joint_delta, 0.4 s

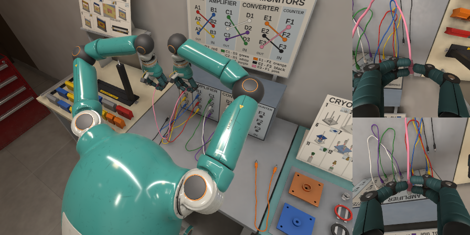R joints 136 34 -70 85 103 -101 1, 472 58 256, 12 -1 -99, 13 99 0, 3, tips 0 -14 130, 12 6 130, -12 6 132. L joints 129 77 -66 120 110 -102 -9, 426 186 257, 14 6 -99, -11 99 4, 3, tips 0 11 129, 12 -9 130, -12 -10 131. Torso joints 376. Base. Camera -116 -351 868, 52 43 -74, 55 -83 -10

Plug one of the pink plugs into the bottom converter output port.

R461661510624519489506497t500511494i500492496m500489494 L532324471400462502545497t500487491i500511494m500512493 B500500500
